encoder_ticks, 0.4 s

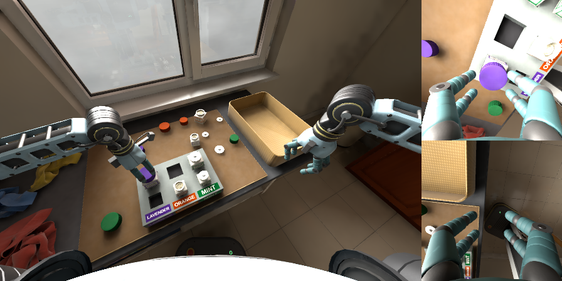R joints 113 79 -109 129 -84 91 17, 366 -292 180, -1 0 -100, -85 -53 1, 46, tips 19 -32 131, 19 30 131, -19 30 131, -19 -30 131. L joints 80 72 -84 132 -95 89 -71, 360 239 133, 1 0 -100, -66 -75 0, 51, tips 19 34 131, 19 -34 131, -19 -34 131, -19 34 131. Torso joints 638. Base. Head 0 51. Camera 128 -1 582, 63 0 -78, 0 -100 0
3330,2951,811,3512,1089,3081,2240,46,19,-32,131,19,30,131,-19,30,131,-19,-30,131,2958,2870,1092,3553,966,3060,1236,51,19,34,131,19,-34,131,-19,-34,131,-19,34,131,638,0,0,2048,2046,2627

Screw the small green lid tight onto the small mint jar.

3266,2656,810,3272,1116,2985,1612,49,19,-32,131,19,32,131,-19,32,131,-19,-32,131,2995,2948,1153,3537,1045,3120,1785,52,19,33,131,19,-34,131,-19,-34,131,-19,34,131,637,0,0,2048,2046,2627
